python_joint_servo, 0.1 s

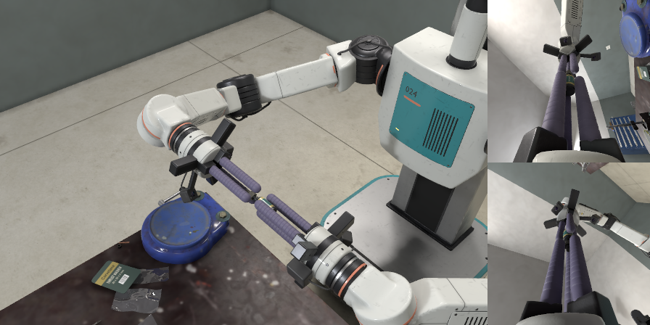R joints 78 28 131 69 113 82 -158, 710 4 222, -7 99 -9, -24 -11 -97, 12. L joints 92 45 96 80 165 59 155, 708 41 219, 7 -99 9, 25 -7 -96, 18. Torso joints 394. Camera 1077 429 810, -47 -57 -68, -77 64 0
right.servo_j([1.356, 0.489, 2.287, 1.207, 1.977, 1.431, -2.750])
right.gripper.move(0.012)
left.servo_j([1.612, 0.786, 1.675, 1.404, 2.881, 1.028, 2.710])
left.gripper.move(0.018)
torso.move(0.394)

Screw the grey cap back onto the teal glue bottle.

right.servo_j([1.358, 0.486, 2.286, 1.204, 1.976, 1.431, -2.750])
right.gripper.move(0.007)
left.gripper.move(0.000)
